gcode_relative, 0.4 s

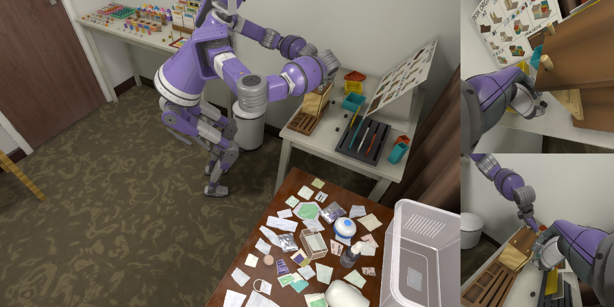R 503 -240 952, 9 16 -98, 49 85 18, 14, tips 15 33 124, 24 61 125, 6 62 125, -10 40 66. L 597 -35 784, 0 1 -100, -99 12 0, 23, tips 15 -28 124, 24 -66 125, 6 -66 125, -10 -40 66. Base. Camera 108 -1185 1590, 0 68 -74, 100 -4 -3

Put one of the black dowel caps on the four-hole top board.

T1 G91 G1 X0.0 Y0.0 Z0.0 A0.0 B0.0 C0.0 S13.9
T2 G91 G1 X0.1 Y-0.5 Z-14.6 A0.0 B0.0 C0.0 S13.8
T2 M100 (thumb) -0.1 -4.1 0.0
T2 M100 (index) 0.0 5.0 0.0
T2 M100 (middle) 0.0 6.7 0.1
